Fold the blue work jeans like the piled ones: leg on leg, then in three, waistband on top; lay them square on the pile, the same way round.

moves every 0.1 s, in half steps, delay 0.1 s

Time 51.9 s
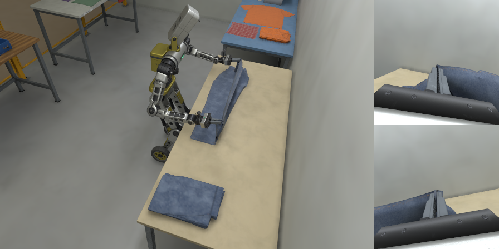C546 R572810556592477469468500405005e454825597 L634810755592477469468500405003e517813797

R476536506502500502500 L479534510500500502500
R475534508502500504500 L481532508500500504500
R471534510502500504500 L481530508500500506500
R469532511500500504500 L481530508502500506500
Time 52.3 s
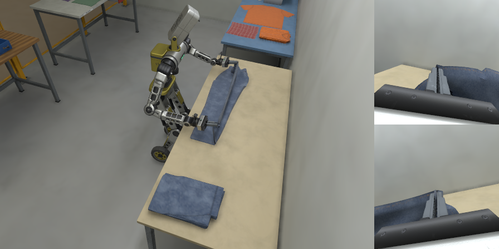C546 R567818558593479469468500405005e448824598 L629817756593479469468499405003e514811799

R469530509502500506500 L481530508502500506500
R469530509502500506500 L480532506502500506500
R467530511503500508500 L480532506503500508500
R467530511505502512500 L481534508503500512500
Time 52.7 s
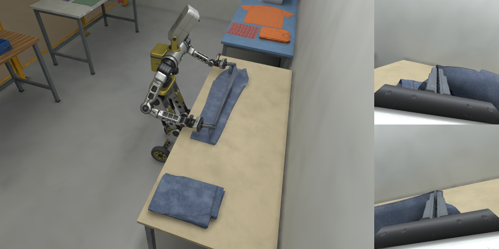C546 R560825560593483469468500405005e442821599 L625824758593483468468500405003e511810800

R467530511505502514500 L481532508503500514500
R467528511505500512500 L481532508503498512500
R471522508503500510500 L482526505503498510500
R478514506503500508500 L488520503503500508500
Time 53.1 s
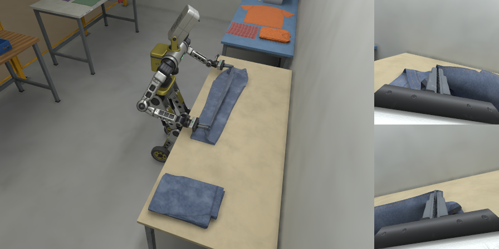C546 R553831563594492468468500405005e435819602 L621831759595492468468499405003e507808801

R490508503 L494510502
R498502500
hold
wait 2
R496504500500500504500 L496504502502500504500
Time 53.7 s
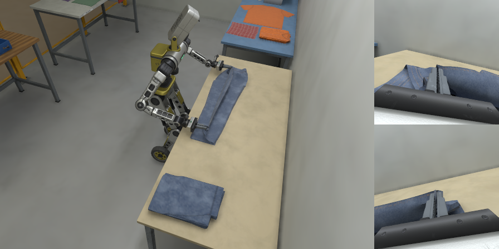C546 R551832563595494468468500405005e432818603 L619833760595495468468499405003e505808802

R490510503502500506500 L492510503502500506500
R482516503505502510500 L488514505503500508500
R478520506505502512500 L485518507503500512500
R476522506505500514500 L483522507505500514500
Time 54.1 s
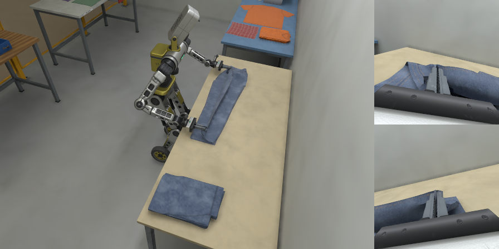C546 R548835564595500467467500405005e430817604 L618835760595500467467500405003e504807802

R476522506505500514500 L483522507505498512500
R476522506503500514500 L483522507505498512500
R476522506503500514500 L483522507505500514500
R482516505505502512500 L486516505505500512500
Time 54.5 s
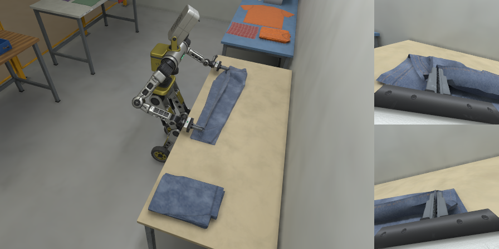C546 R543840566594510468468500405005e426815606 L614840762594510468468500405003e500806803

R486512503505502508500 L490512505503500508500
R492508501 L494508504
R498504500500500502500
L500502502
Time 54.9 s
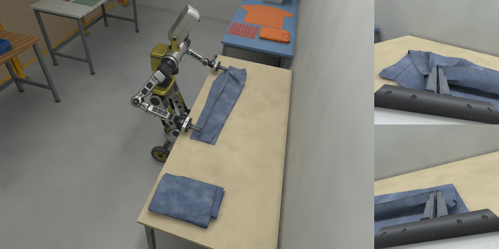C546 R541842566594515468467500405005e424814608 L612842762593515468467500406003e498805803

hold
hold
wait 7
R496500494500500500512 L501502508500498500513
R495500488500500500528 L503502514500498500530
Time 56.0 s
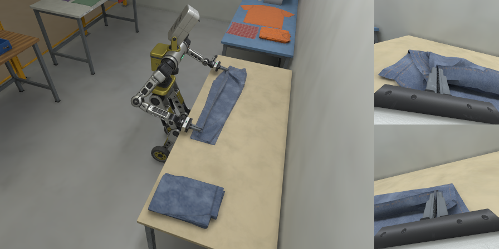C546 R541842566594515468468500405005e424814608 L612842762593515468467500405003e498805803

R495500486 L503502516
R495500486502500502516 L503502514500500500516e504490506
R493500487 L503500514e504490506
R495500486500500500517 L505500516500500500516
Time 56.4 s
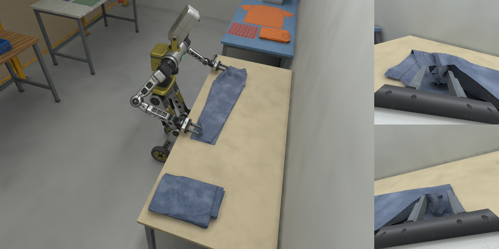C546 R539842563593515468468500405049e423811605 L613842766594515468468500405050e499803804

R495500486e499494492 L503500516
R493500489 L501500514
R484498495500500502500 L489498513502500502500
R472494504500500504506 L477494514502500504506
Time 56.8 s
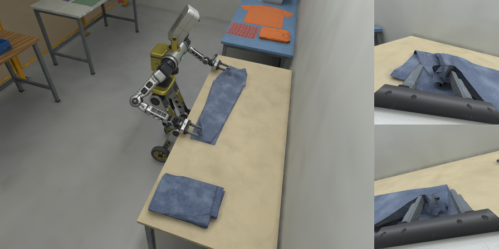C546 R538842561593515468468500405066e423809603 L613842769594515468468500405066e501800806

R461486511502500504500 L463486517500500504500
R455480512502500504504 L457480518500500504504
R462476507502500506500 L465476515502500506500
R474474504502500506500 L477474512502498506500
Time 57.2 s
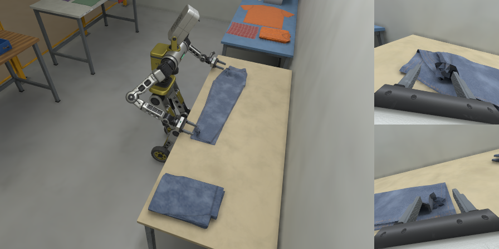C546 R530839563593518468468500405076e417802604 L606839772593518468468500405076e496793809

R486472501503500510500 L491472509503498510500
R496468498503500514500 L498468504505500514500
R501464494505500514500 L502464502505502514500
R505462494505500514500 L504462502505500514500
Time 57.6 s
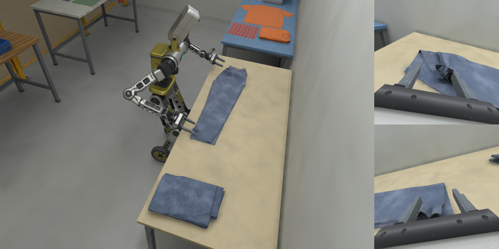C546 R527832563591527469468500405076e412796606 L603832774591527470468500405076e489790809

R511456493505500516500 L510458499505500516500
R515454491505500516500e516526497 L512454499505500516500e496548476
R517460491503500512500e522534496 L512460499503500512500e509540483
R515470493503500508500e524532494 L510472499503500508500e513532487
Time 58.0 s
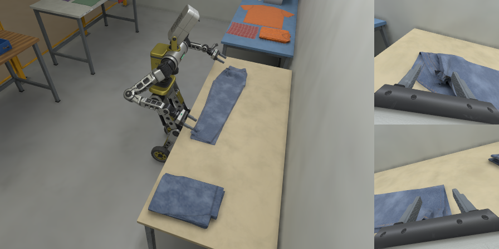C546 R529823561587538470468500405076e414798605 L605823774588538471468501405076e486797805

R510484495 L506484500e509516493
L502494500500500502500
hold
hold
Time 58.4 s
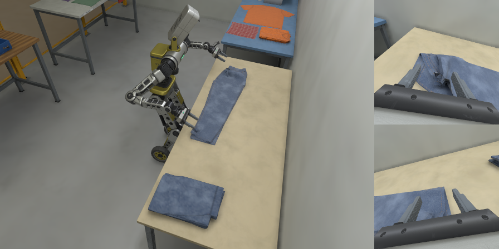C546 R531820560586541471468500405076e417802604 L606820774586541471468500405076e488801803

hold
R520498496500500502500 L523496490500500500496
R544494492500500504500 L550492480500500502486
R567490488502500506500 L578488469
R579490485502500506500 L591486464500500504491
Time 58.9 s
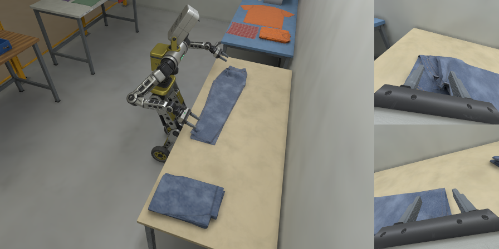C546 R535819559586542471468500405076e421805601 L611819772586541471468500405062e494803804

R581490485502500506500 L593484464502500504500
R575492486502500506497e573498438 L586486467502500504490e601482504
R557492489503500508497e558488449 L568490474e578480501
R542496493501500508500e545486460 L549494482500500504493
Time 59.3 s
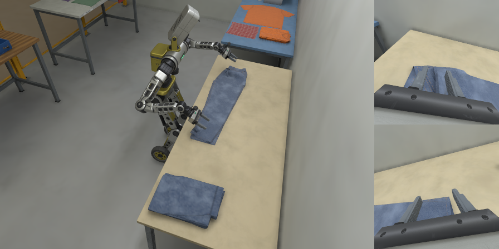C546 R552817556584546472468500405073e437808587 L631816764585544471468500405043e517802805

R522500496503500512500 L527498490503500510500
R506506500505500518500 L512504495505500516492
R498510502508500523500 L502508498508500521500
R496512502510500525500 L500512500508500525493
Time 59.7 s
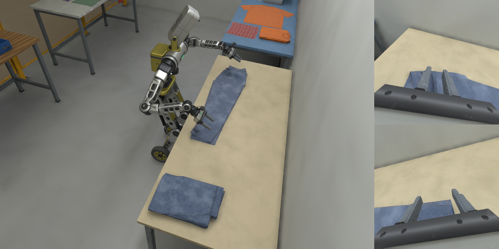C546 R558817555579555473468500405073e445804579 L638816761582550472468500405028e527797805

R496514500510500527500 L500514502508500527500
R496518500508500527500 L498516504508500529493
R494518502508500527500 L496516504510500527500
R494520502510500527500 L496518504510500527495
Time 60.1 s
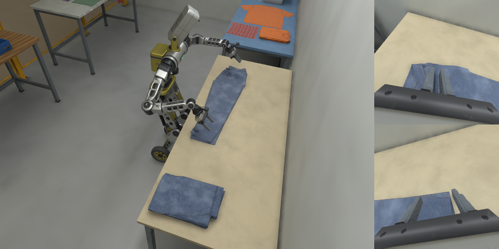C546 R557820555568569477468500405073e450796572 L638818762572565476468500405014e535791805

R494520502510500527500 L496518504508500527500
R494520502510500527500 L496518502508502527493
R492520503508500527500 L496520502508502527500
R492522501508500527500 L496520504510500527500
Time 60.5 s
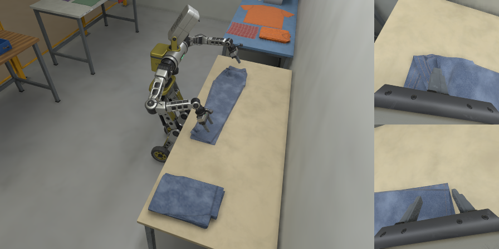C546 R556825556550585483467500405073e457789567 L637822763555582481468500405000e542790802

R492522503510500525500 L492520505510500527500
R492522505508500523500 L491518507510500527500
R491524507508500523500 L487520509508500527500
R488524505508500525500 L483522509508500527500
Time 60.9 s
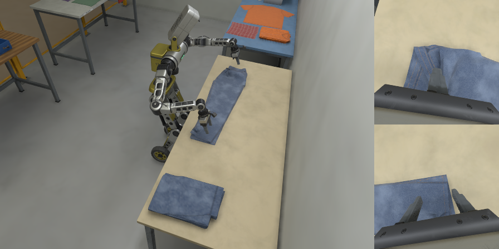C546 R554830556533594488467500405073e465791567 L636827764537592488467500405000e550792796

R484526505508500525500 L481524510510500527500
R482526505508500525500 L479524512510500527500
R483528507508500523500 L477526512508500527500
R483528507508500523500 L477526514508500525500
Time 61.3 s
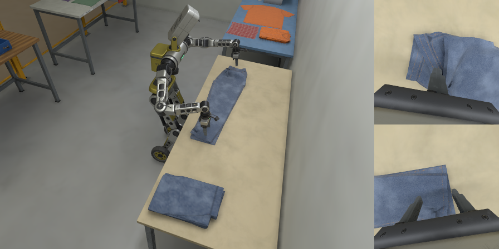C546 R551835558515599495467500405073e472794567 L632832766517598494467500405000e555792791

R484524505508500519500 L481522512508500521500
R488516503505500514500 L485516509507500515500
R494508502
R498502502500500502500
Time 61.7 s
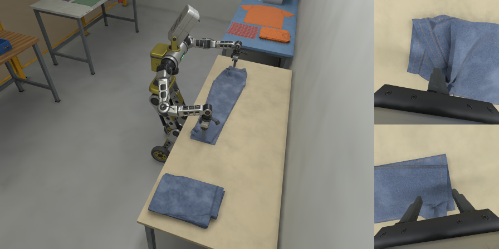C546 R548840559502600500468500405073e476796568 L628836768502600499467500405000e558792788

R500500500
L500500500
R500502500 L500502500
R500508500 L500510500
R500514498 L500520498
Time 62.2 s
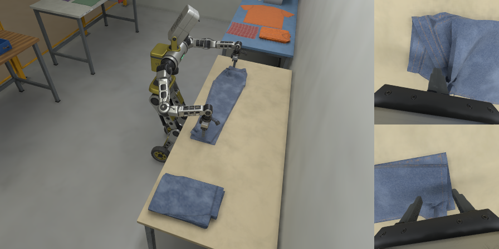C546 R547840559500600500468500405073e477796568 L627837769500600500467500406000e558792788

R500524498 L500530496
R500530500 L498538496500498502500
R500534500 L500540496
R500532498 L500540494
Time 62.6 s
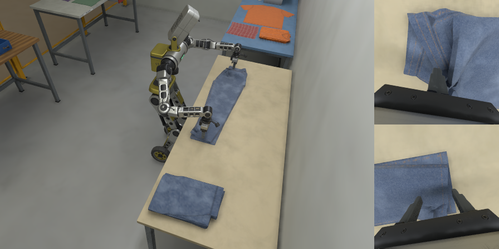C546 R547845559500600500468500405073e476797569 L627843768500600500468500405000e558794787

R500526498 L500534494
R500518500 L498524496
R500510502 L500512500
hold
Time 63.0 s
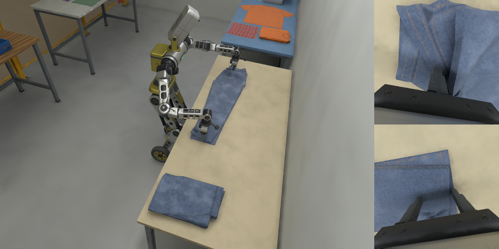C546 R547851558500600500468500405073e476799570 L627850767500600500468500405000e557796786

hold
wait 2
R500502498 L500502500
hold
R500502500
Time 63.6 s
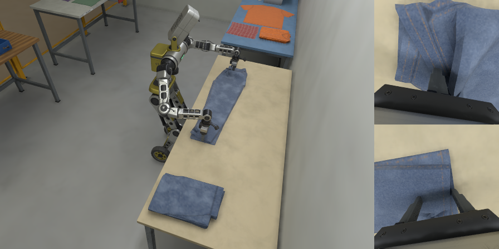C546 R547852558500600500468500405073e476799570 L627850767500600500468500405000e557796785

R500502502 L500502500
R500504500 L500504500
hold
hold
R500502500 L500502498
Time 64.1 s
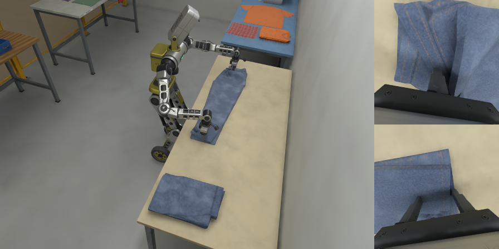C546 R547852558500600500468500405073e476799570 L627851767500600500468500405000e557797785

hold
R500502500 L500502500
R500502500 L500502500
R500504500
L500502500
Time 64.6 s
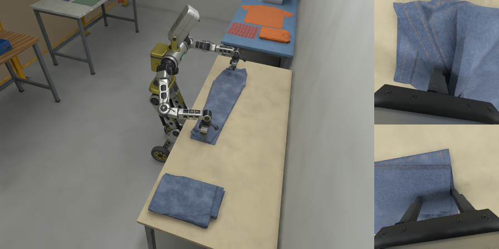C546 R547852559500600500468500405073e476799570 L627851767500600500468500405000e557797785

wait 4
L500502500
L500504500
hold
hold
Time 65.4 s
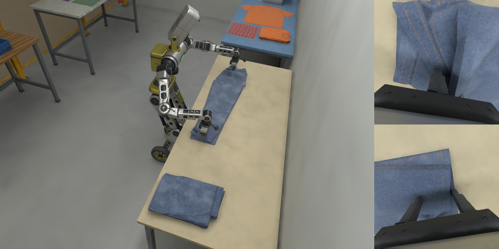C546 R547853559500600500468500405073e476800570 L627852767500600500468500405000e557797785

L500504500
R500504500 L500504504
L501502510
R500502500 L503502516
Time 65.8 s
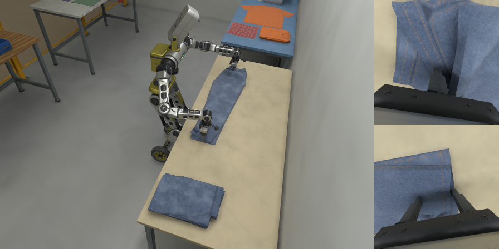C546 R547853559500600500468500405073e476800570 L627852767500600500468500405000e557797785

L504504520
L504504520500500500500
L504504520
L504502522
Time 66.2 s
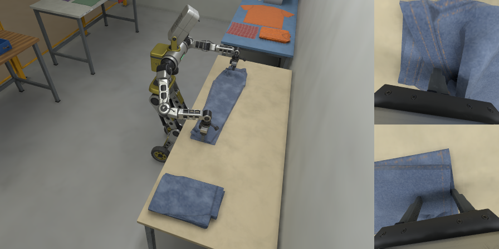C546 R547853559500600500468500405073e476800570 L627852771500600500468499405000e557796786

L504502522
L504504522
L504504520
L504502520
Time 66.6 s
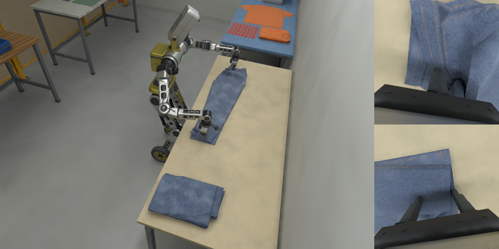C546 R547853559500600500468500405073e476800570 L628853774500600500468499405000e557796786

L504502520
R500504500 L503502516
hold
hold
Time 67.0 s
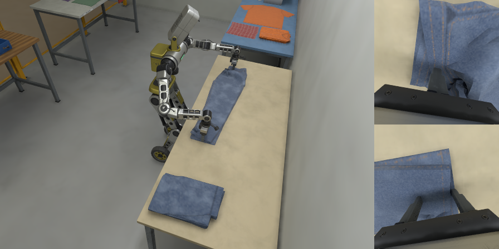C546 R547853559500600500468500405073e476800570 L629853778500600499468499405000e557795786

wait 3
L500504502
hold
L502504506
L503506512
L505506516
L505504518
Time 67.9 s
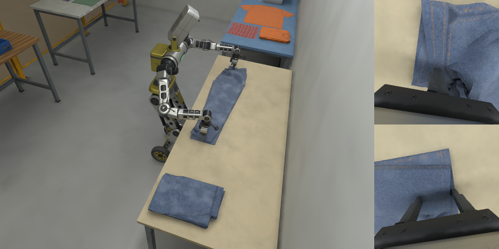C546 R547853558500600500468501405073e476800570 L629853779500600499468499405000e558795786

L506506520
L506506520
L506506520
L506506520
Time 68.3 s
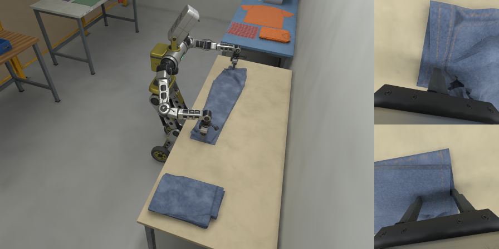C546 R547853559500600501468501405073e476800570 L630853782500600499468499405000e559794786

L504504520
L504506520
L506506520
L505504518
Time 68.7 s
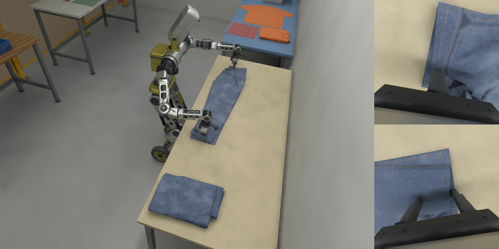C546 R547853559500600501468501405073e476800570 L632853785500600499468499405000e560793785

L503504516
hold
hold
hold
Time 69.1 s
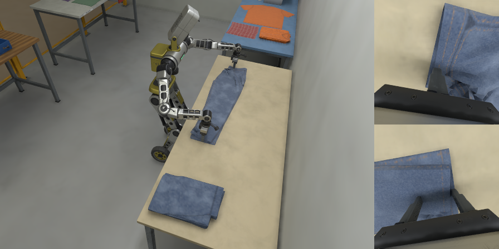C546 R547853559500600501468501405073e476800570 L632852787500600499468499405000e560792785

L502504502
L506504500
L512504499
L516504497
L516504497
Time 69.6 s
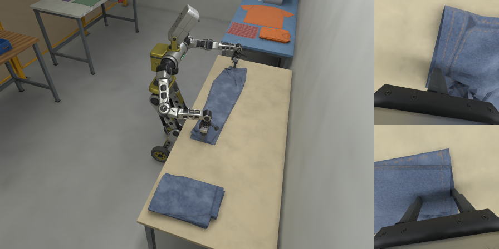C546 R547853559500600501468501405073e476800570 L633853787500600499468499405000e562792783

R500502500 L516504497
L518504497
L518504497
L518504497
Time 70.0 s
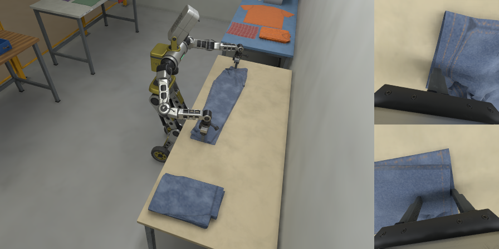C546 R547853559500600500468501405073e476800570 L637853786499600500468499405000e565791779

L516504497
L516504495
R500504500 L518504497
L516504497
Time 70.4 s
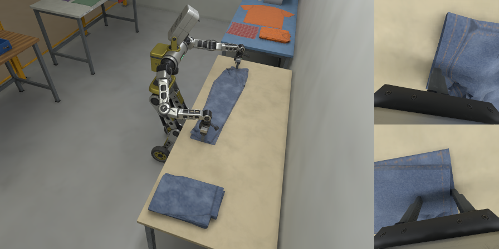C546 R547853559500600500468500405073e476800570 L639853786499600500468499405000e569788774

L510504497
hold
hold
L502488498500500498510
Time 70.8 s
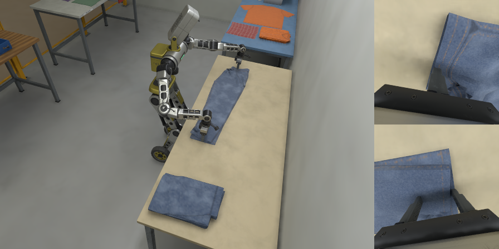C546 R547853559500600501468501405073e476800570 L641853785499600500468499405000e572786770

L502474496500500498516
L500460494500500494500
L497450490497500486512
L491450491494500480500
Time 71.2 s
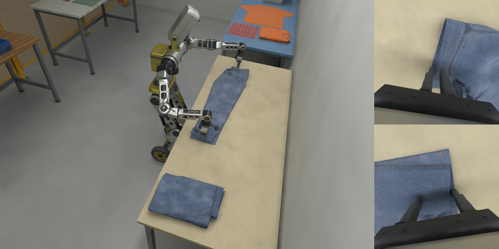C546 R547853559500600501468501405073e476800570 L641847784502600500468500405016e569787775

L489454487490500475513
L483456485490500471500
L479460488490500471513
L473464486488500471500
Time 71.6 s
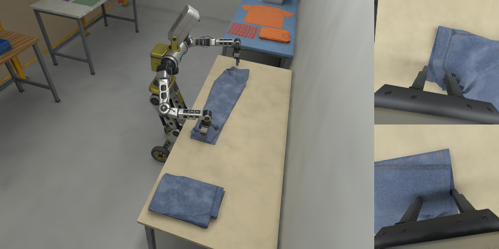C546 R547853559500600501468501405073e476800570 L638836782522597494468501405053e556789791

L471470484488500473506
L473478486492500479500
L481486490495500484500
L489494493495502492500
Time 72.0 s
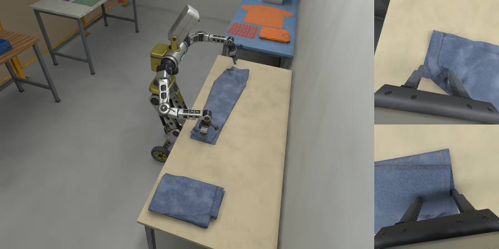C546 R547853559500600501468501405073e476800570 L632830779539591488468501405060e542783804

hold
hold
hold
L498504500502500504492
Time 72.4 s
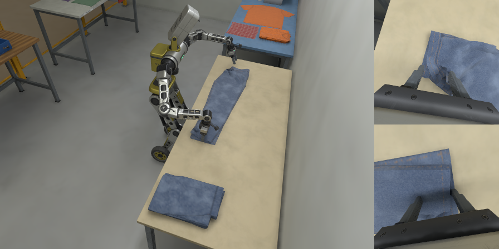C546 R547853559500600500468501405073e476800570 L631830778541590486467500405060e539780806

L494510499503500510475
L492516497505498514500
L490522495507500517484
L488524495508500521500
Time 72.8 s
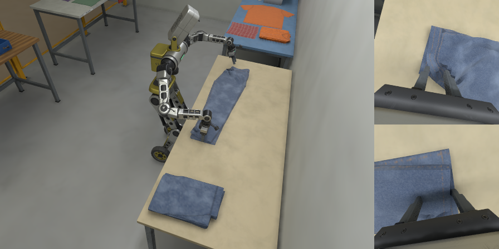C546 R547853559500600500468500405073e476800570 L630832778536593488468500405035e541783805

L486526497508500521481
L486528497508500521500
L486532497508500521500
L486534495506500520500
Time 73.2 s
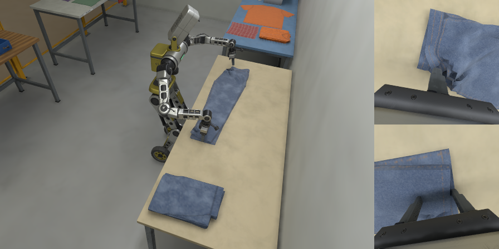C546 R547853559500600500468500405073e476800570 L627837778521598493468501405000e546787800

L486536495505500518500
L486538497505500516500
L486540497505500516500
L488534497505500512500
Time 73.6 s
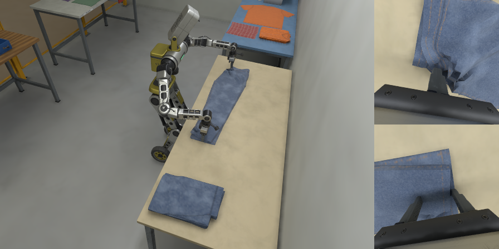C546 R547853559500600500468500405073e476800570 L623846777506600498468500405000e550791796

L492526497505500510500
L496514498
L498504500
hold
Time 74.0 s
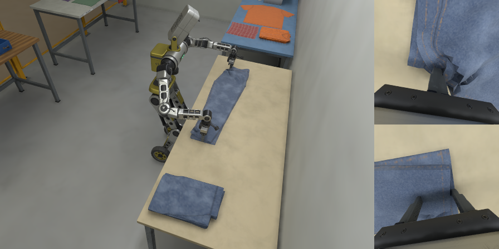C546 R547853559500600500468500405073e476800570 L622851776500600500468500405000e552793793

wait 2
R498504498 L500504500
R498506498 L500506500
L500508498
R500508498 L500508498
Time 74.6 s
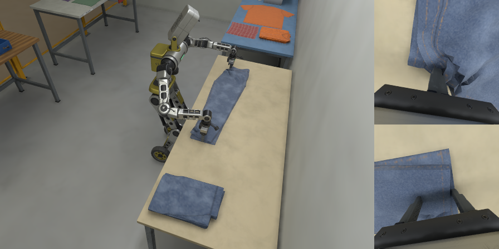C546 R547853559500600501468501405073e476800570 L622851776500600500468501405000e551793793

L500508500
L500508500
hold
L500506500
